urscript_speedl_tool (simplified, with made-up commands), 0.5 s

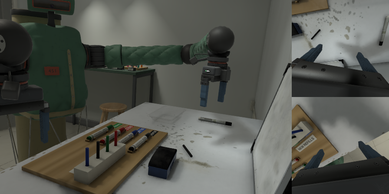R -267 214 441, 0 100 0, -71 0 -70, 110. L 244 169 762, 0 100 0, 71 0 70, 110. Base. Camera 320, 1 22 98, 100 -5 0

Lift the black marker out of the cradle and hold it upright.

right: speedl(in_tool([-0.004, -0.002, -0.003, 0.00, 0.00, 0.00]), a=5)
right: rq_move(0)
left: speedl(in_tool([0.004, 0.003, -0.004, 0.00, 0.00, 0.00]), a=5)
left: rq_move(0)
set_base([-0.054, 0.124, -0.424])
